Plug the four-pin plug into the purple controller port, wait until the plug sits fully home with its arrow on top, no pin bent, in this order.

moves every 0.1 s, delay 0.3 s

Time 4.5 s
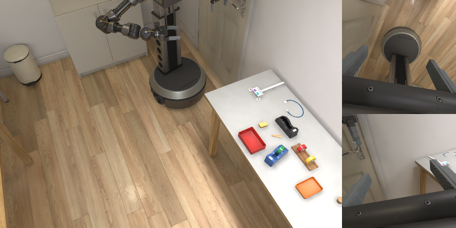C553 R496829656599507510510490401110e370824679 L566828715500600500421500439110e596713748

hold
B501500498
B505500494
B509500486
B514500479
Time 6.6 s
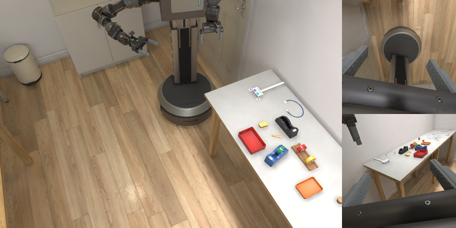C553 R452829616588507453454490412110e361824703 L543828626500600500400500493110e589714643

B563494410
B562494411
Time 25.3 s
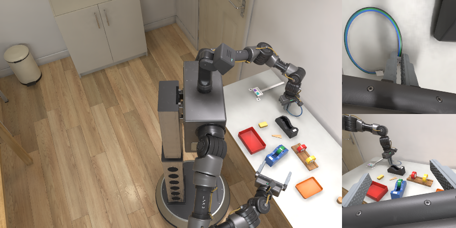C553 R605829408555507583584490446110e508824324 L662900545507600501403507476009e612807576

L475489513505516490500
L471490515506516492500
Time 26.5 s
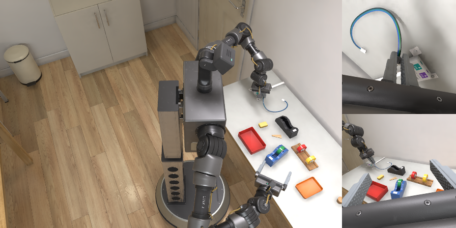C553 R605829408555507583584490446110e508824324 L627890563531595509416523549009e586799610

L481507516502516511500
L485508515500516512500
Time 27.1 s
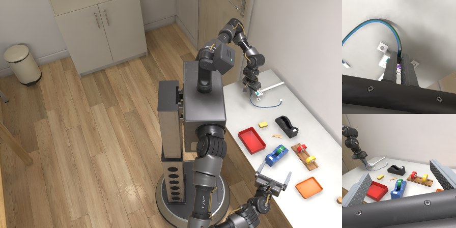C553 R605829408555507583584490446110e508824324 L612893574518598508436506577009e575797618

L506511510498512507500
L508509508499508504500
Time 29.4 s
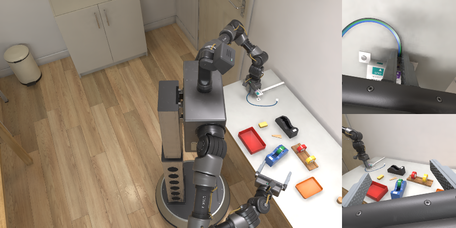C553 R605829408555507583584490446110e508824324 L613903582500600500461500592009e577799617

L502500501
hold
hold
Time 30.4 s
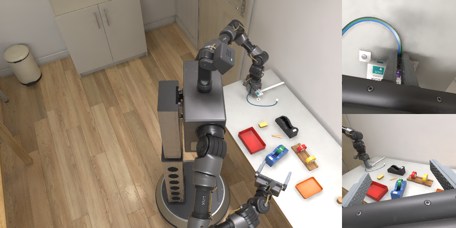C553 R605829408555507583584490446110e508824324 L614903582500600500461500592009e577799616

L505500503
L506500503
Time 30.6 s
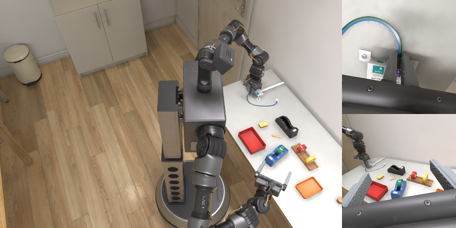C553 R605829407555507583584490446110e508824324 L614903582499600499461500592009e577799616

L506500503
L506500503
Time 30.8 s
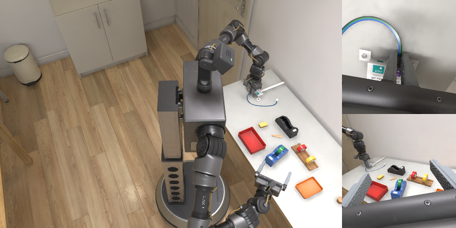C553 R605829407555507583584490446110e508824324 L615903583499600499461500592009e578799616

hold
hold
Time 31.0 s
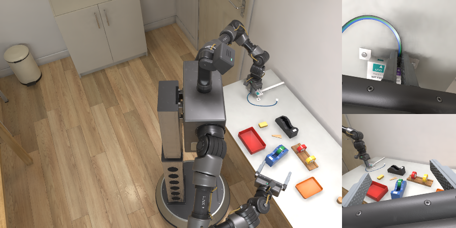C553 R605829407555507583584490446110e508824324 L615903583499600499461500592009e578799616

L504500502
L502500501
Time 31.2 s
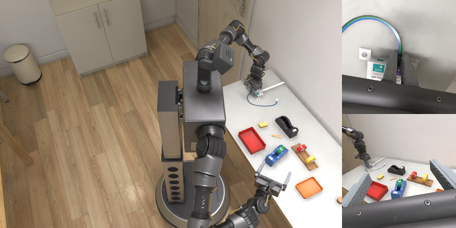C553 R605829407555507583584490446110e508824324 L615903583499600499461500592009e578799616

L501500501
L500500500
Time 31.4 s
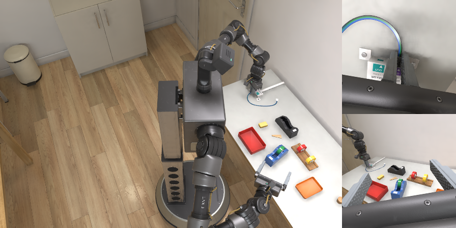C553 R605829407555507583584490446110e508824324 L615903583499600499461500592009e578799616

hold
hold
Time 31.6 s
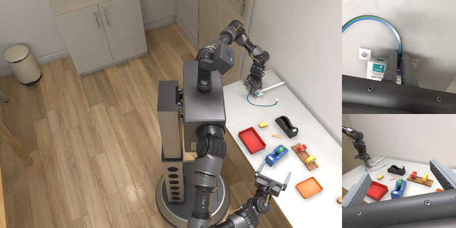C553 R605829408555507583584490446110e508824324 L615903583499600499461500592009e578799616

L500500500500500500524
hold
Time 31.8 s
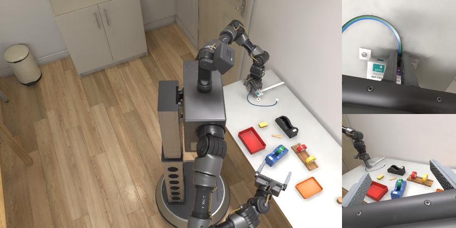C553 R605829408555507583584490446110e508824324 L615903583500600500461500592009e578799616

hold
L500499500
L500497500
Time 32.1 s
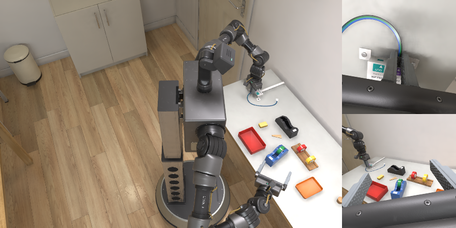C553 R605829408555507583584490446110e508824324 L615903583500600500461500592009e578799616

L499493500500500500540
L497486499501500498540
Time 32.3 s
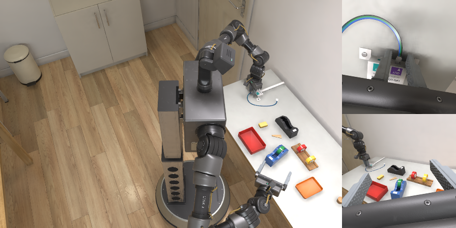C553 R605829408555507583584490446110e508824324 L615903583500600500461500592033e578799616

L495480498502500496540
L491475497504500492540
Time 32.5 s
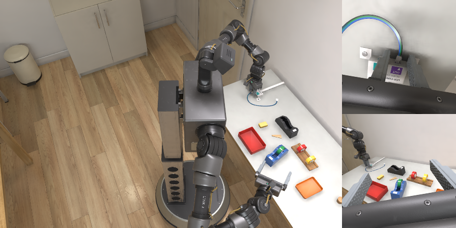C553 R605829408555507583584490446110e508824324 L615902583500600500461500592039e578799616

L487473496506500488534
L485473495508500485500
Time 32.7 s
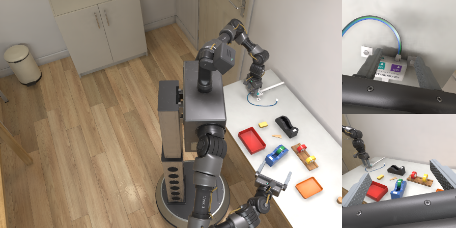C553 R605829408555507583584490446110e508824324 L615899583502600501461500592068e577798617

L486474494508500485500
L489480495506500489500
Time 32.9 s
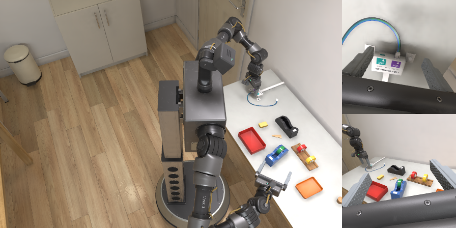C553 R605829408555507583584490446110e508824324 L613894582508600504461499592097e574795619

L492487497504500493500
L496494499502500496500
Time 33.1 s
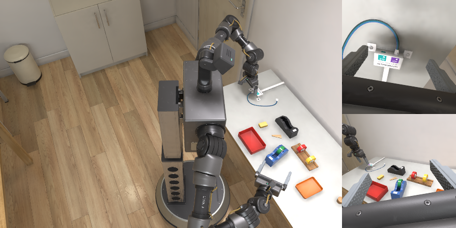C553 R605829408555507583584490446110e508824324 L610889581518598510461498592109e570794621

hold
hold
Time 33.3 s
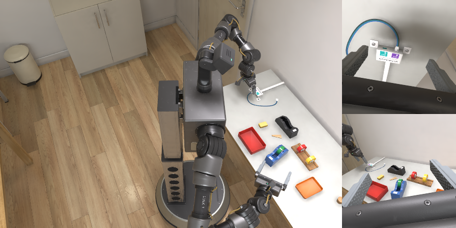C553 R605829408555507583584490446110e508824324 L608885580525596514460497592109e569793622

hold
hold
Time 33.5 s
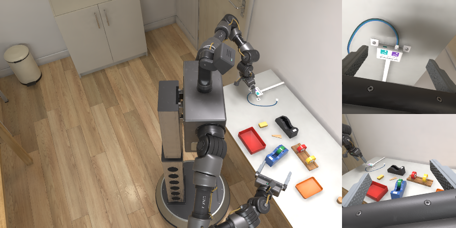C553 R605829408555507583584490446110e508824324 L607884580527595515460497592109e569793622

hold
hold
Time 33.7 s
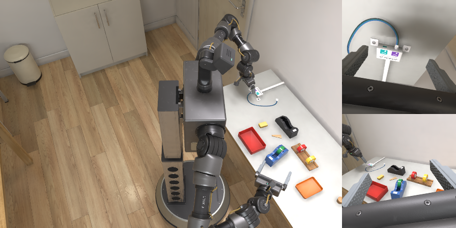C553 R605829408555507583584490446110e508824324 L607884580527595515460497592109e569793622

hold
hold
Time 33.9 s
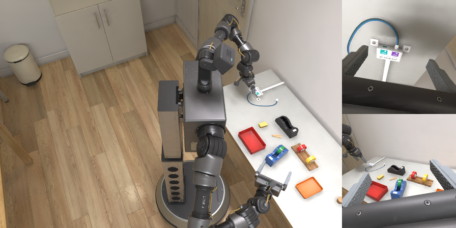C553 R605829408555507583584490446110e508824324 L607884580527595515460497592109e569793622

hold
hold
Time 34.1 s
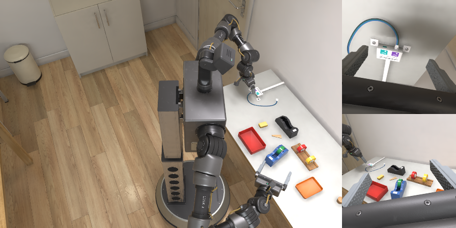C553 R605829408555507583584490446110e508824324 L607884580527595515460497592109e569793622

hold
hold
